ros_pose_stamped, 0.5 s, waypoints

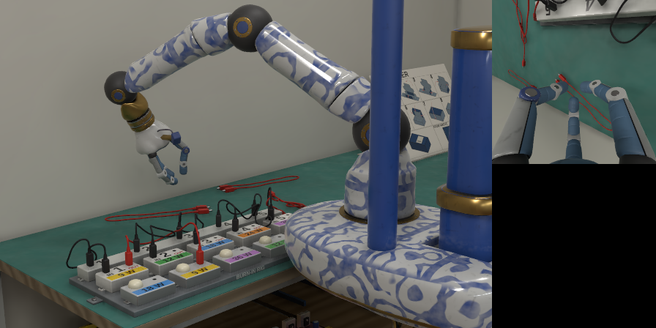R 564 121 135, -6 -50 -86, 44 76 -47, 22, tips 0 -19 146, 17 10 146, -16 9 146. Base. Camera -845 1216 599, 71 -66 -24, -69 -73 -2
pose: {position: {x: 0.5640, y: 0.1213, z: 0.1348}, orientation: {x: 0.228, y: 0.938, z: -0.260, w: 0.029}}
gripper: {position: 0.0222}
thumb: {thumb_x: 0.0000, thumb_y: -0.0192, thumb_z: 0.1464}
index: {index_x: 0.0167, index_y: 0.0097, index_z: 0.1464}
middle: {middle_x: -0.0164, middle_y: 0.0091, middle_z: 0.1464}
base: {forward: 0.0000, left: 0.0000, turn_left: 0.000}

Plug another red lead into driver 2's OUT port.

pose: {position: {x: 0.6187, y: 0.0322, z: 0.0412}, orientation: {x: 0.099, y: 0.930, z: -0.353, w: -0.036}}
gripper: {position: 0.0219}
thumb: {thumb_x: 0.0000, thumb_y: -0.0189, thumb_z: 0.1466}
index: {index_x: 0.0176, index_y: 0.0091, index_z: 0.1467}
middle: {middle_x: -0.0164, middle_y: 0.0090, middle_z: 0.1469}
